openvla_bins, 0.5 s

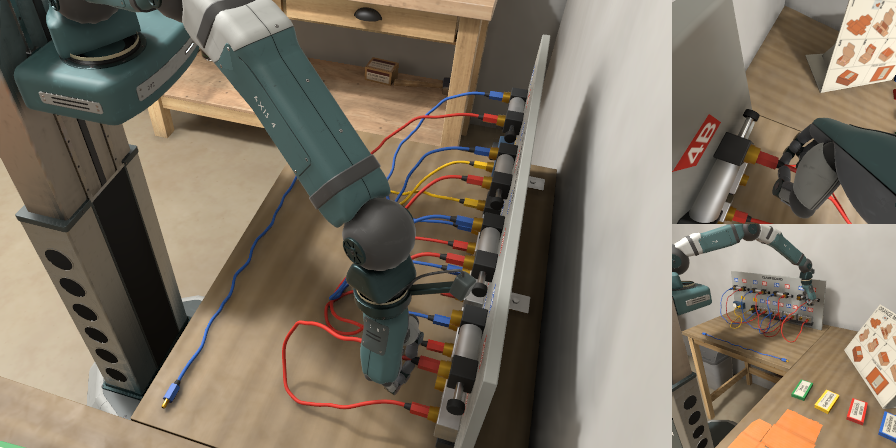R 100 178 775, 45 29 84, -45 89 -7, 0, tips 15 39 105, 19 53 108, 7 45 62. Base. Camera 874, 0 -71 -71

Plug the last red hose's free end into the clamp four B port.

124 125 121 127 128 129 36 125 100 142 122 159 143 127 127 135 128 128 128
